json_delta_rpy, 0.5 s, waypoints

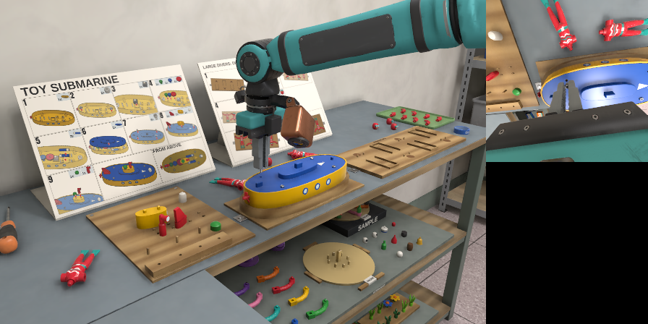R 710 -32 91, 0 0 -100, -21 -98 0, 7. Base. Camera 255 755 460, 50 -78 -38, -84 -54 -1

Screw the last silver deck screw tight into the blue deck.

{"arm": {"position": {"x": 0.3, "y": 0.0, "z": -9.1}, "grip": 0.00}, "base": {"forward": -0.1, "left": 0.1, "turn_left": 0.0}}
